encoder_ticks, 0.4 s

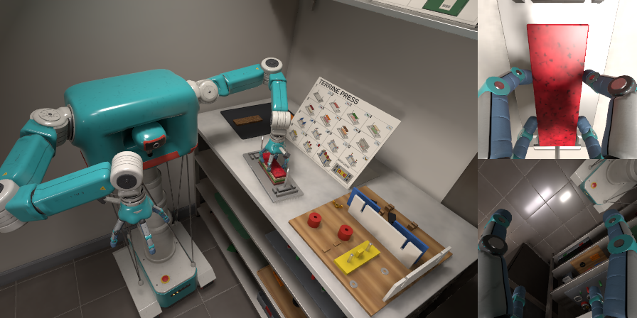R joints 78 46 -52 100 90 -107 -21, 454 -167 182, 0 0 -100, 0 100 0, 126, tips 0 -73 123, 72 0 123, 0 72 123, -72 0 123. L joints 28 99 -38 125 -89 74 -22, 323 443 63, 0 0 -100, 51 -86 0, 76, tips 0 45 123, 44 0 123, 0 -44 123, -44 0 123. Torso joints 439. Base. Camera 978 -273 831, -61 49 -62, 59 81 6
2934,2569,1460,3191,3070,830,1810,126,0,-73,123,72,0,123,0,72,123,-72,0,123,2366,3178,1612,3465,1039,2889,1798,76,0,45,123,44,0,123,0,-44,123,-44,0,123,439,0,0,2048

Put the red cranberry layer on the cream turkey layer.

2934,2569,1460,3191,3070,830,1810,126,0,-73,123,72,0,123,0,72,123,-72,0,123,2366,3177,1612,3465,1039,2891,1798,84,0,50,123,49,0,123,0,-49,123,-49,0,123,439,0,0,2048
